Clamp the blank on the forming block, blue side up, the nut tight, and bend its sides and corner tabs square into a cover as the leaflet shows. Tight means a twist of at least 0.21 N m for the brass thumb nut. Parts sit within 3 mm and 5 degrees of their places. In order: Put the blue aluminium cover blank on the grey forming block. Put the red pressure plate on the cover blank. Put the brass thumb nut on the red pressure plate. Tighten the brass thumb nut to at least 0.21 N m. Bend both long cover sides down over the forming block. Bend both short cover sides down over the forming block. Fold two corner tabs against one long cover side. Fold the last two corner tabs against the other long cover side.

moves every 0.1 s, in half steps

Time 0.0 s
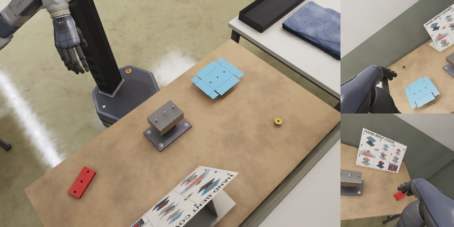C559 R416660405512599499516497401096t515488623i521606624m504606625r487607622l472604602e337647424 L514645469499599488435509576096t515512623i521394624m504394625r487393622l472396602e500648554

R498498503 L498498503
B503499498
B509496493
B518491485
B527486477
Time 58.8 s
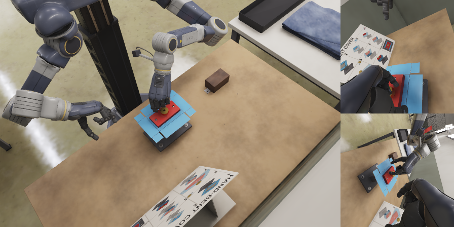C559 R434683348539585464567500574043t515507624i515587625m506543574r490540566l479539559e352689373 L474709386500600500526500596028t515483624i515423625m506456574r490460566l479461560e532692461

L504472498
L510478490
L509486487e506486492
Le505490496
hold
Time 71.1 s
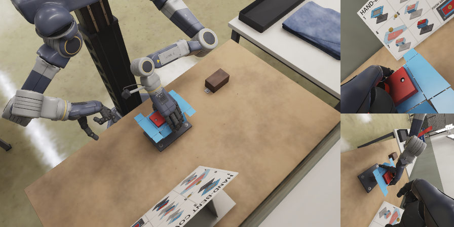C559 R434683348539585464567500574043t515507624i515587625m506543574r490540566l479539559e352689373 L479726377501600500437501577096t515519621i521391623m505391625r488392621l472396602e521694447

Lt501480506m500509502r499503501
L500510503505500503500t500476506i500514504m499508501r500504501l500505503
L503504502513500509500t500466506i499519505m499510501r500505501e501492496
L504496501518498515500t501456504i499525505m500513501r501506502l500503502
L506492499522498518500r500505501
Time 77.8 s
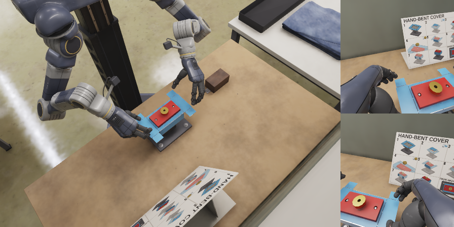C559 R460708363543585531558500419050t515515624i523580625m506579625r490540566l479539559e365714389 L499708395462585464431500573095t515508624i521398625m504398625r488398622l473400605e519715490

hold
R500500503
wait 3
R499504502 L500504503t500490501i500507500m500508500r500508500l500508503
R499510502500498500500 L500510503499502502500t500486501i500511500m500512500r500511500l500511504
R499512502 L498514503i500510499m500512500r500511500l500512503
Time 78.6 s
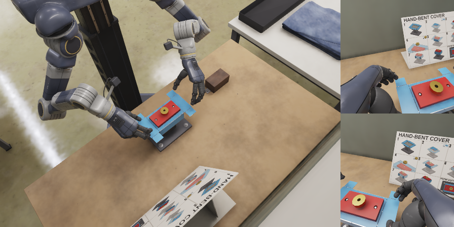C559 R460709363543585531558500419050t515515624i523580625m506579625r490540566l479539559e365715390 L499709395462585464431500573086t515503625i521403626m504402625r488402622l473406607e518716491

R499512502498498499500 L498512503500502500500t500490500i500509500m500512500r500511500l499505501
R498512499 L500512503t500490500i500511500m500512500r500511500l499500499
R498512499500498500500 L500512503500502500500t500497500i500503500m500501500r500506500l499498498
R497512500 L499512502t501487499i500507500m500502500r500505500l499500498
R497512500 L500512503t500498500m500503500r500503500l499498498
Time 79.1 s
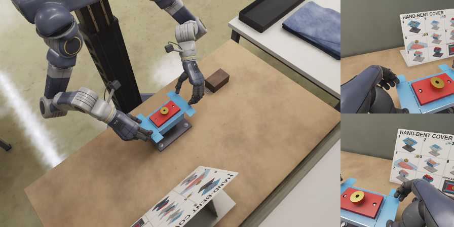C559 R460713362542585532560500420050t515515624i523580625m506579625r490540566l479539559e365716394 L499713395461585465433500574057t515488625i521416626m504416625r488417622l473417610e515718494

R499516502 L499516504t500498500l500502499e490506515
R500520503 L498520503t500492498i500506499m500505499
R500522503500498500500 L499522502t500501500i501500500m500501500l500502500
R502526504 L498526499500502500500i500499500
R505530506i500500501m500500502 L496530495t497504500
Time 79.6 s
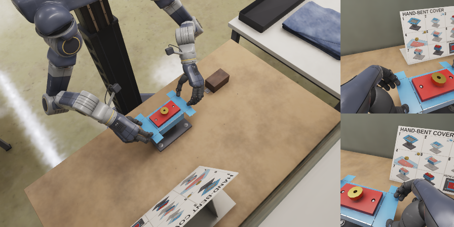C559 R460717362543585532560499420049t516516624i523580625m506580624r490540566l479539559e366718399 L499717395460584464433500574046t518483624i521422626m504421625r488420622l473418609e511720497

R507530507t499498501 L493532493t496504500i500499500
R510528510500500500500t498498501 L489528492t495504500
R514524512 L486526492t495504500
R517524517 L482526490t494504500
R519522518t496497500m500500499e507508515 L480524486
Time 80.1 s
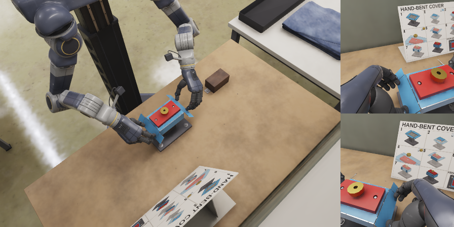C559 R462722364543585531560499420050t515514625i523579625m507580626r490540566l479539559e368721404 L497722393460584464433500574050t514486624i521421625m504421625r488420622l473418609e507722498

R522520521 L476520486
R525516523t500500499i501500500 L473518483t501499501
R526512526t501501500i502500500 L473514483t503498501
R524508524t502501500 L471512482t503498500i502498501
R518506520 L465512480t505497500i502497501
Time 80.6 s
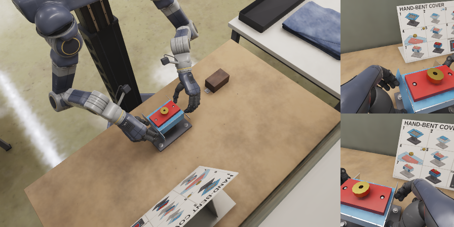C559 R466724366543585529558498419050t514514624i520578625m507580625r490540566l479539559e370722406 L495724391463585463431502573052t510489624i518423624m504421625r488420622l473418609e506722495

Ri505501501 L460512477i503496501
Ri506501501 L457514474t508495501i504495502
Ri507501501 L455514473t511495501i506494502
Rt503500500 Lt512494500i507494502
Ri508501501 Lt513494500i508493502
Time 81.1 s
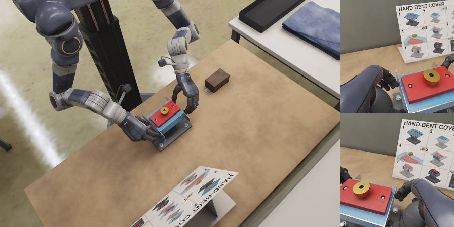C559 R465724366543586529557499418050t513514624i520579625m507580625r490540566l479539559e370722406 L494724389464586463430502572051t508488624i515424624m504421626r488420622l473418609e507722492

Rt503500500 Lt515493500i509493502
Rt504500500i508501501 Lt515493500i510492502
Ri508501501 L463512479t516493500i511492502
Lt517493500
Rt503500501i508501502 Lt517493500i511493502
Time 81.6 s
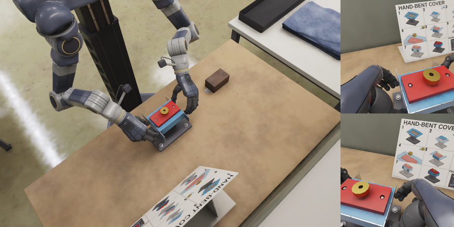C559 R465725366543586528557499418050t515514624i522579625m507580625r490540566l479539559e370723406 L494724389464586464430501572051t511487624i517422625m504420626r488420622l473418609e507722492

Lt518492500i512493501
R518504520i509502501
L460510477t518492499i513493500
Ri510502500 Lt519492499
Rt503500500 L457508474
L455508473t519492499i513494501
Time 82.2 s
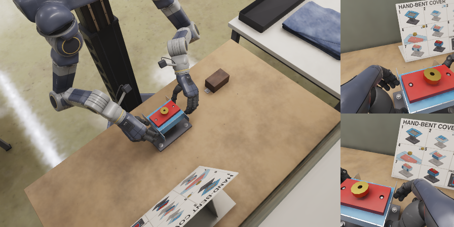C559 R465725366543586528556499417050t515514625i523578626m507580625r490540566l479539559e370722406 L494724390464586464430501572051t512487624i519421625m504420626r488420622l473418609e508722492

Ri510502500 Lt520491499i514494501
Lt521491499
Ri510503500
Rt502501499 Lt522490499i515494501
hold
Lt523490499
Rt501500500 Lt523490498i515493501
Lt524490498
R518502520t501495500i511507500m500504500 L457508474t524494498i516489500m500496499r500496500l500496500
R515502518t501485500i513518499m500512500 L465508480t526503499i519479499m500488500r500488500l500488499e499500502
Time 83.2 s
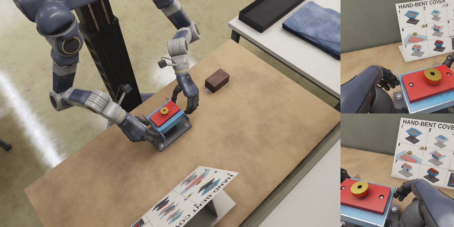C559 R465725366542586528556499417051t516514624i523579625m507580625r490540566l479539559e370722406 L494724390464587465430501572051t513487624i520421625m504420625r488419622l472417609e508722492

R511502512t501476500i514528498m500520500 L474506489t528511500i521469496m500480500r500481500l500483496e495502511
R507502507t501472497i515534494m500522500 L482504495495508507500t527519498i521462491m500479500r500479500l500483493e491504516
R504502505t500482497i514530493 L488502499t524522497i520470490m500485500
R498500503t499493498i511512493 L488502506t521526493i511491494r500492499
R493498503t499500500i506506496 L489498509t519522492i503498499m500497500
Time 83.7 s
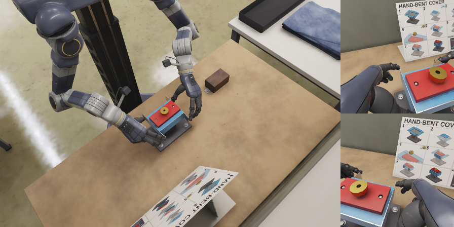C559 R465725365543585531559500419096t516484622i535613621m507606625r490540566l479539559e369722406 L496726390462585464433501574095t525499626i543384617m504395626r488395622l473397603e506722496

R494494505499496502500t499503501i502502498 L484494508500502500500t512521492i491504504l499498499
R495492507498498503500t499503501i499501499 L483490507503500500500t511521492i484507506
R497492508496500502500i497499500 L481490506503500500500t507522492i484510506
R495494507496500502500i497498501 L479488505503502500500t506523492
R494494508497500505500i496498501 L478488507504502498500t505525492i493504502
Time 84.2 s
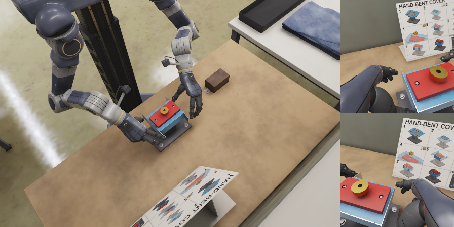C559 R465724366541586530559500419096t515487623i533611622m507606625r490540566l479539559e369722404 L497725391464587465432501573090t527498625i527392623m504394626r488393621l472395602e507722495

R495492507497500505500i496498501 L480490508504502498500t504526491
R497492505495500504500i497500500 L480490508504502501500t504528490i497501500
R494494505495502504500i497500500 L480490508504502501500t504530490
R494494505498502503500i496501500 L480490508504504498500t503532489
R497494505498502503500i497501500 L488490506504500498500t503518492
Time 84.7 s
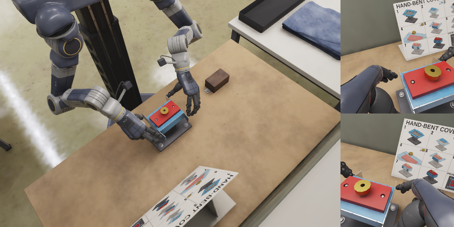C559 R464723367537589526558500419096t515487623i526605625m507606625r490540566l479539559e369721402 L494723392467589469433501574096t525523618i521398626m504394626r488393621l472395602e510720492

R499496502497502505500 L494494501504500498500t501506497
R502496501497502505500i499500500 L498496499505498496500t493492505
R504496508499510502500 L494498498502490497500t491486508
R508498513500518500500 L486496495500482500500t492486507
R510498517500520500500 L483498493500478500500t495487505
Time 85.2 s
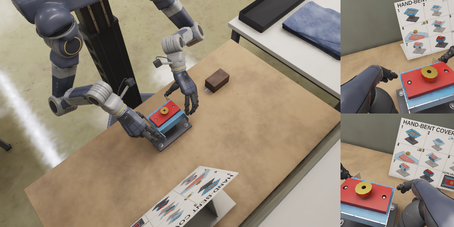C559 R464722368537590522552500414096t510487622i524606624m507606625r490540566l479539559e372722401 L492722392470591470428500569096t514521620i521399626m504394626r488393621l472395602e512720487

R515500518500520500500t505500501 L486500488498478499500t500488505
R518502510500518500500t509500501 L493502485498482499500t504487505
R520504502500514500500t512500501 L503502482500484500500t506486506
R521502495500510500500t514500501 L509502480t507485505i501495498
R521502491501508498500t516502502 L511500481498494499500t509485505i501494498
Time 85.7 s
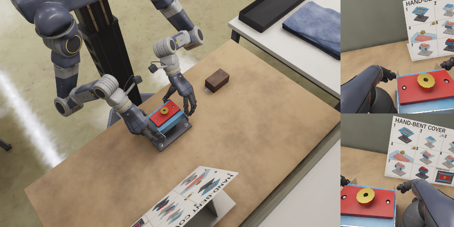C559 R467722368538591517540500409096t506484621i524606624m507606625r490540566l479539559e377724401 L491722388475591466419499559096t510517620i520398625m504394626r488393621l472395602e512719480

R521502488t515505503 L515500482498494499500t509484506i501493498e512490486
R519500487t519508504 L519500479497494500500t509482507i502493498
R518500488498506499500t519512505 L517502483t509481507
R515500493t520515506 L514502490500496500500t509481506i500501501
R505500503501500498500t520519507 L506504499500500500500t509480506
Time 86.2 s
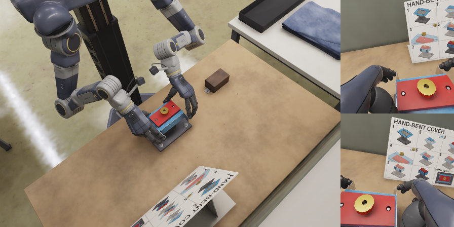C559 R469721366540591516539499408096t515478619i524606624m507606625r490540566l479539559e379723398 L492722386475590465418500557096t513516621i522392623m504394626r488393621l472395602e513718479

R496504512502494501500t516520507 L498504506500506500500t509480505i499502501
R496504517502486501500t509519506 L493502507500514500500
R501502516500480500500t506516504 L489500502500520500500
R506502516500476500500t504513503 L488500499498524499500t502491502
R507502517500474500500t501511503i503495502e485490482 L487500498500526500500t500494502i503506503
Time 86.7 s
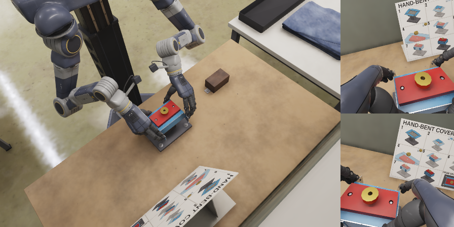C559 R468721369537591521551500414096t528492624i520611622m507606625r490540566l479539559e376723400 L490722388472591469426501568096t521504625i516389622m504394626r488393621l472395602e513719483

R505502521500480500500t499508502i505492503e486492488 L482500502500522500500t498496501i504508503
R501502523500486500500t497504501i506491504e490498503 L479500505499516502500t497498500i505509504
R496502527t494502501i506490504e494502513 L475500512t496500500i506509504e503500507
R493502527501492498500t493499500i505489504e495504514 L472500515t495502500i506511505e501500506
R494500525t490494498i505487505e497502508 L474500513t496507498i507513505e499502502
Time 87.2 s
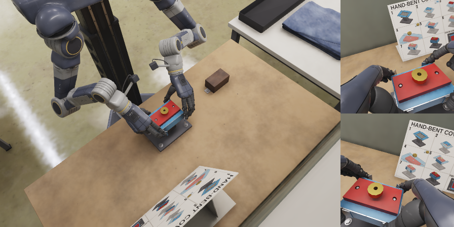C559 R468722372535591524558499418096t523497626i522613621m507607625r490540566l479539559e373722401 L489722389469591471432500573096t518504625i517387621m504394625r488393621l472395602e514718484

Rt492492497i505485505 Lt498508498i507516506e497500500
Rt495493498i505483506 L479498509500508500500t499507498i507519507
Ri504481506 Li507521508
Rt499498499i503481506 Li507522508
Ri502481506m500497501 L479498505i506524508
